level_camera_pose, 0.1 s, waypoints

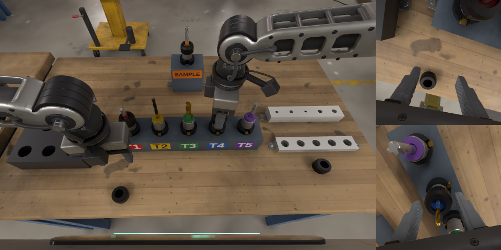R 83 390 284, 0 100 0, -17 0 -98, 52. L -172 412 169, 0 100 0, 99 0 10, 56. Base. Head 0 57. Camera 518, 0 84 54, 100 0 0
R521597321500600500483500402052 L457603292500600500599500510056 B500500500 E500500

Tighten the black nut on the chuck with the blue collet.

R521597321500600501567500425052 L457611282500600500592500538059 E502495
